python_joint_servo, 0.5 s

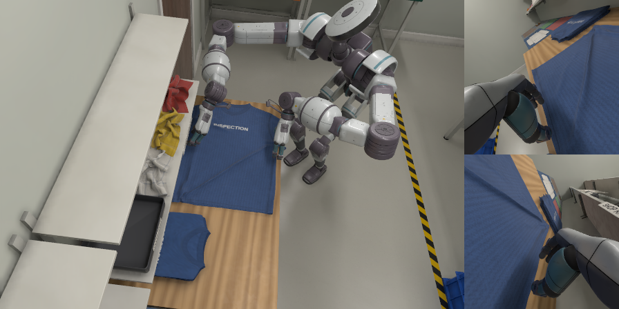R joints 118 47 -85 98 50 -54 8, 907 -189 850, 39 -32 -86, 70 71 5, 57, tips 21 19 153, 30 97 155, 6 97 155. L joints 139 38 -109 129 65 -102 134, 626 115 849, 1 1 -100, -73 -69 -1, 58, tips 21 -19 153, 30 -97 155, 5 -97 155. Torso joints 291. Base. Camera 1510 696 2194, -41 -41 -81, -77 64 7
right.servo_j([2.055, 0.815, -1.486, 1.712, 0.864, -0.935, 0.134])
right.gripper.move(0.057)
right.move_thumb(0.021, 0.019, 0.153)
right.move_index(0.030, 0.097, 0.155)
right.move_middle(0.006, 0.097, 0.155)
left.servo_j([2.434, 0.656, -1.899, 2.259, 1.136, -1.772, 2.339])
left.gripper.move(0.058)
left.move_thumb(0.021, -0.019, 0.153)
left.move_index(0.030, -0.097, 0.155)
left.move_middle(0.005, -0.097, 0.155)
torso.move(0.291)
base.move(0.000, 0.000, 0.000)

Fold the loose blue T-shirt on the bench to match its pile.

right.servo_j([2.016, 0.800, -1.500, 1.639, 0.834, -0.858, 0.104])
left.servo_j([2.386, 0.647, -1.943, 2.248, 1.070, -1.746, 2.369])
left.gripper.move(0.057)
left.move_middle(0.005, -0.098, 0.155)
